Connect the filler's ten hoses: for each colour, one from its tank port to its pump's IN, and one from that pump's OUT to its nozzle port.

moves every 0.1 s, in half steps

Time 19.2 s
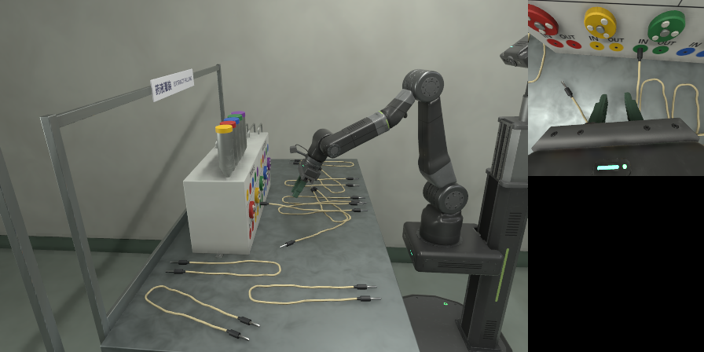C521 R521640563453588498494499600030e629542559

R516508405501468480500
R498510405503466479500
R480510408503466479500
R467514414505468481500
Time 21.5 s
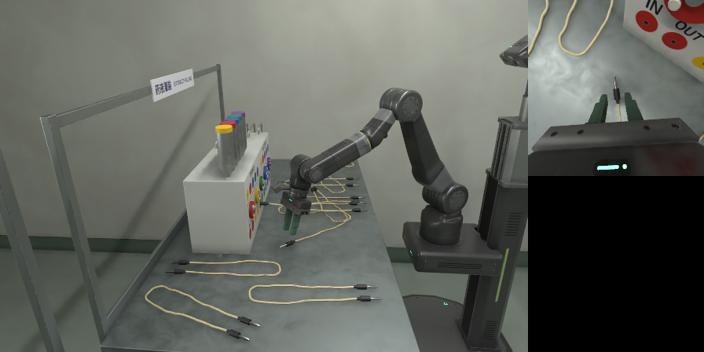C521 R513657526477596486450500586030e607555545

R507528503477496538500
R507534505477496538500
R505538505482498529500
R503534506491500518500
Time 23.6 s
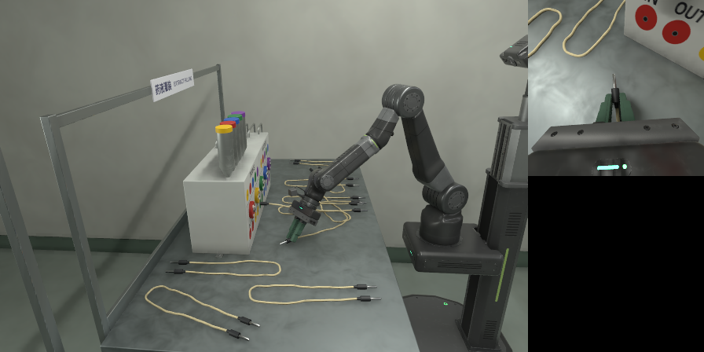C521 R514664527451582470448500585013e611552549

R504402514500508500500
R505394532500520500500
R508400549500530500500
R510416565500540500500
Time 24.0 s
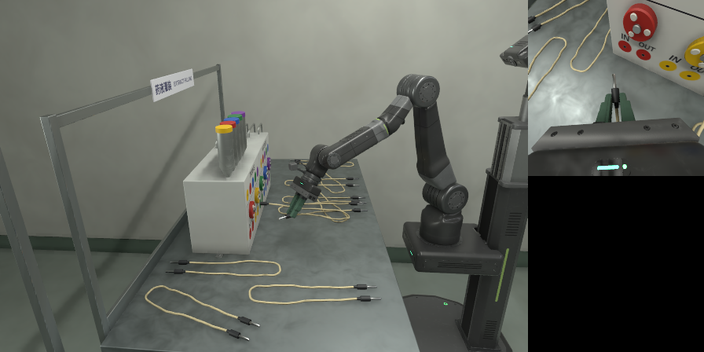C521 R515642533448582477460500591013e624545553

R512430575500546502500
R510434579500548502500
R502436581500548500500
R490440580500546500500
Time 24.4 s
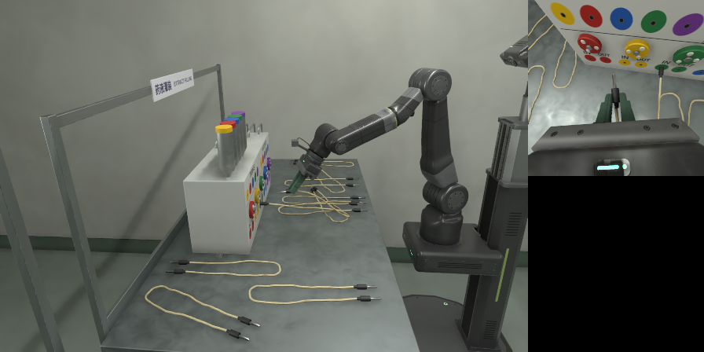C521 R516627551443582496494500600013e634541557

R464454566500536500500
R436478544500522500500
R429494525502510500500
R449500512
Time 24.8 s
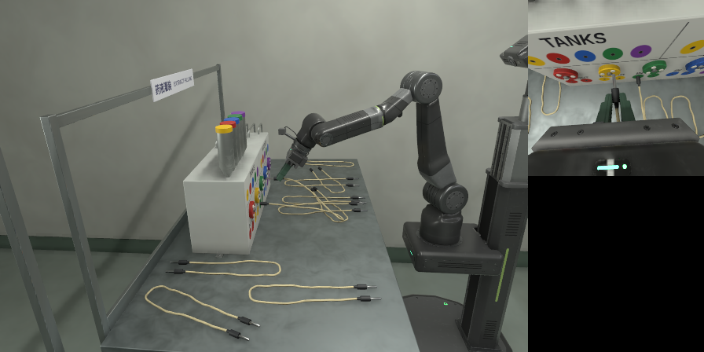C521 R504621561444582507513500599013e625544557

R475500506500500502500
R492498503
hold
hold
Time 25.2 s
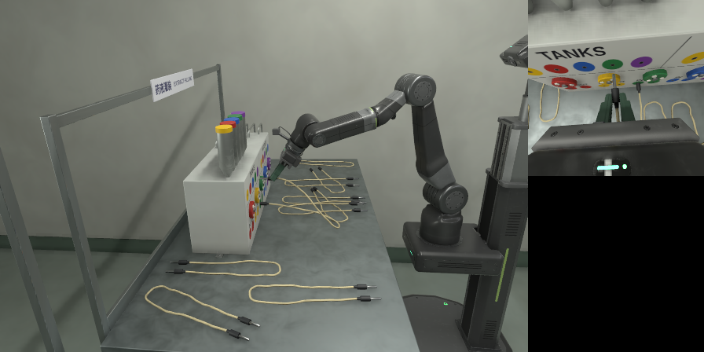C521 R501621562443582508513500599013e622545557

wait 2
R492494501
R482488501
R476492504
R474496504
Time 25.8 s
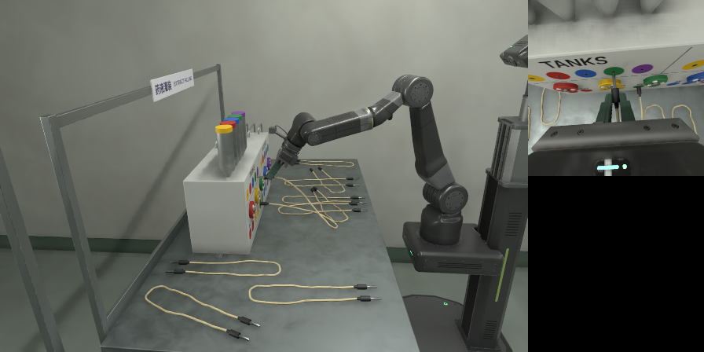C521 R498620562443582508513500599013e619546557

R472496504
R470496505500502502500
R468496505501502506500
R460496506502500510500
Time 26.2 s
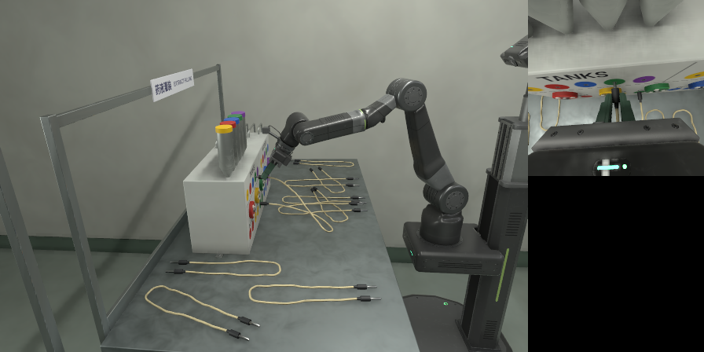C521 R492620563444583508514500599013e614549556

R455496507
R447498508
R455498509502500512500
R467498507500500516500
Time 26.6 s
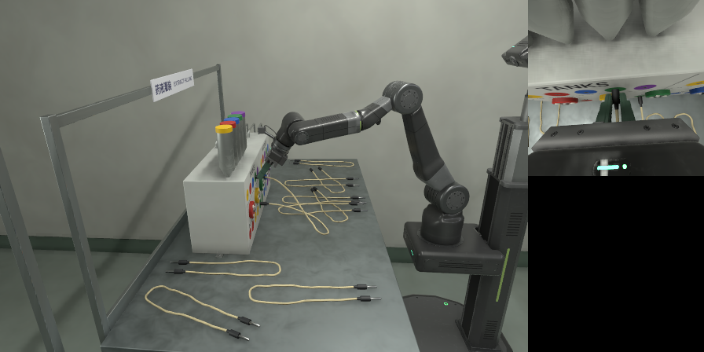C521 R489619563444582508514499599013e610551556

R469498507500500514500
R473498506501500506500
R490498503500500502500
R508500501500500502500
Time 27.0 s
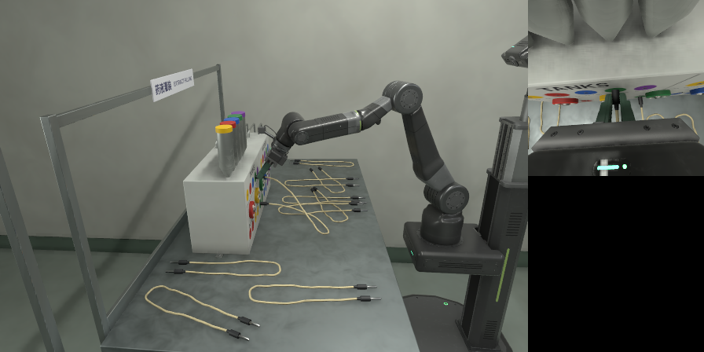C521 R488619563444582508514500599013e611551556

R512500500500500502500
hold
hold
R509498503500500498526
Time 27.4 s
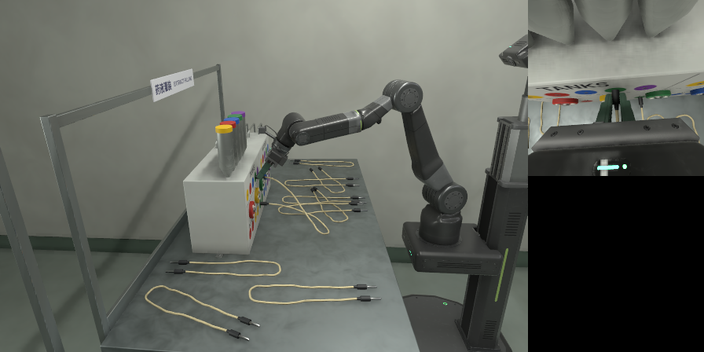C521 R488619563443582508514500599013e612550556

hold
hold
hold
R504500499
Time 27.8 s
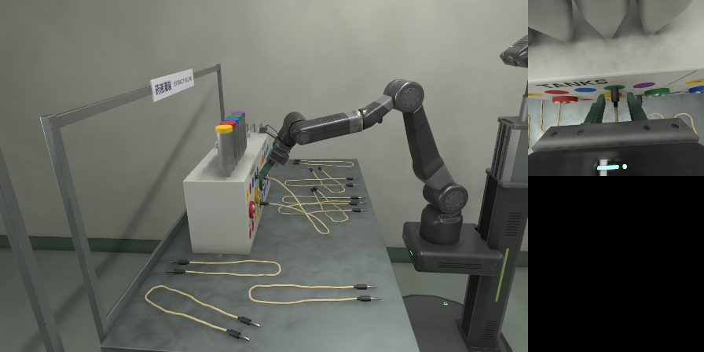C521 R490619563444582508513500599039e612550557

R514494498
R528484498
R554470496500496500500
R578464494500490500500
